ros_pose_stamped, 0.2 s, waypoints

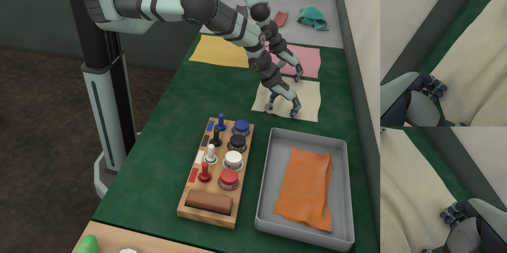R 618 -121 12, 0 -1 -100, 100 1 0, 58, tips 13 2 104, 18 73 105, 3 71 104, -11 71 102. L 619 80 12, 1 0 -100, -100 -3 -1, 58, tips 13 -2 104, 18 -74 105, 4 -72 104, -10 -71 102. Base. Camera 571 -1021 681, -22 72 -66, 96 29 -1
right_pose: {position: {x: 0.6181, y: -0.1208, z: 0.0121}, orientation: {x: 0.702, y: 0.712, z: -0.001, w: 0.002}}
right_gripper: {position: 0.0577}
right_thumb: {thumb_x: 0.0128, thumb_y: 0.0021, thumb_z: 0.1038}
right_index: {index_x: 0.0176, index_y: 0.0733, index_z: 0.1051}
right_middle: {middle_x: 0.0035, middle_y: 0.0715, middle_z: 0.1044}
right_ring: {ring_x: -0.0107, ring_y: 0.0708, ring_z: 0.1019}
left_pose: {position: {x: 0.6189, y: 0.0803, z: 0.0118}, orientation: {x: -0.716, y: 0.698, z: -0.001, w: 0.004}}
left_gripper: {position: 0.0582}
left_thumb: {thumb_x: 0.0127, thumb_y: -0.0020, thumb_z: 0.1037}
left_index: {index_x: 0.0181, index_y: -0.0739, index_z: 0.1047}
left_middle: {middle_x: 0.0036, middle_y: -0.0717, middle_z: 0.1043}
left_ring: {ring_x: -0.0104, ring_y: -0.0705, ring_z: 0.1021}
base: {forward: 0.0000, left: 0.0000, turn_left: 0.000}

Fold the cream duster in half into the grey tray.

right_pose: {position: {x: 0.6195, y: -0.1215, z: 0.0087}, orientation: {x: 0.702, y: 0.712, z: -0.003, w: 0.000}}
right_gripper: {position: 0.0000}
right_thumb: {thumb_x: 0.0154, thumb_y: 0.0417, thumb_z: 0.0964}
right_index: {index_x: 0.0175, index_y: 0.0491, index_z: 0.1015}
right_middle: {middle_x: 0.0035, middle_y: 0.0574, middle_z: 0.1030}
right_ring: {ring_x: -0.0107, ring_y: 0.0630, ring_z: 0.1019}
left_pose: {position: {x: 0.6190, y: 0.0803, z: 0.0094}, orientation: {x: -0.716, y: 0.699, z: 0.001, w: 0.002}}
left_gripper: {position: 0.0000}
left_thumb: {thumb_x: 0.0154, thumb_y: -0.0425, thumb_z: 0.0963}
left_index: {index_x: 0.0170, index_y: -0.0497, index_z: 0.1018}
left_middle: {middle_x: 0.0036, middle_y: -0.0575, middle_z: 0.1030}
left_ring: {ring_x: -0.0104, ring_y: -0.0626, ring_z: 0.1021}
base: {forward: 0.0000, left: 0.0008, turn_left: 0.000}
